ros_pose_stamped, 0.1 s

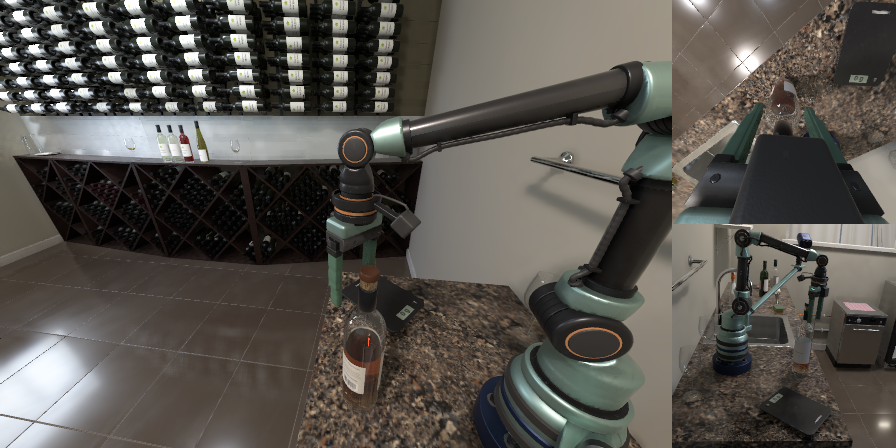R 278 198 270, 1 0 -100, 4 -100 0, 60. Camera 53 404 539, 72 -55 -43, -61 -80 0
pose: {position: {x: 0.2782, y: 0.1983, z: 0.2704}, orientation: {x: -1.000, y: -0.022, z: -0.003, w: 0.002}}
gripper: {position: 0.0601}

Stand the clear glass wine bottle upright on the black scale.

pose: {position: {x: 0.2597, y: 0.1969, z: 0.2704}, orientation: {x: -0.999, y: -0.037, z: -0.003, w: 0.002}}
